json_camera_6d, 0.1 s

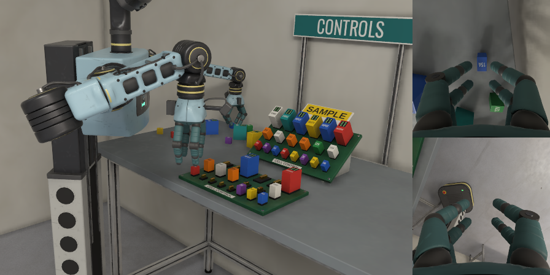R -37 40 980, -3 96 28, -16 27 -95, 36, tips 18 -26 131, 19 26 131, -19 26 131, -19 -26 131. L 129 -73 2034, -3 96 28, 91 -10 41, 28, tips 19 22 131, 19 -22 131, -19 -22 131, -19 22 131. Base. Camera 541, 2 -96 -28
{"right": {"position": [-0.037, 0.040, 0.980], "rotation": [0.987, 0.070, -0.146, -0.160, 0.275, -0.948], "gripper": 0.036, "thumb": [0.018, -0.026, 0.131], "index": [0.019, 0.026, 0.131], "middle": [-0.019, 0.026, 0.131], "ring": [-0.019, -0.026, 0.131]}, "left": {"position": [0.129, -0.073, 2.034], "rotation": [-0.422, -0.269, 0.866, 0.906, -0.097, 0.412], "gripper": 0.028, "thumb": [0.019, 0.022, 0.131], "index": [0.019, -0.022, 0.131], "middle": [-0.019, -0.022, 0.131], "ring": [-0.019, 0.022, 0.131]}, "base": [0.000, 0.000, 0.000]}

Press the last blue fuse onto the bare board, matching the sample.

{"right": {"position": [-0.037, 0.040, 0.981], "rotation": [0.987, 0.071, -0.146, -0.160, 0.276, -0.948], "gripper": 0.036, "thumb": [0.018, -0.026, 0.131], "index": [0.019, 0.026, 0.131], "middle": [-0.019, 0.026, 0.131], "ring": [-0.019, -0.026, 0.131]}, "left": {"position": [0.130, -0.062, 2.037], "rotation": [-0.425, -0.273, 0.863, 0.905, -0.099, 0.414], "gripper": 0.017, "thumb": [0.019, 0.014, 0.131], "index": [0.019, -0.014, 0.131], "middle": [-0.019, -0.014, 0.131], "ring": [-0.019, 0.014, 0.131]}, "base": [0.000, 0.000, -0.001]}
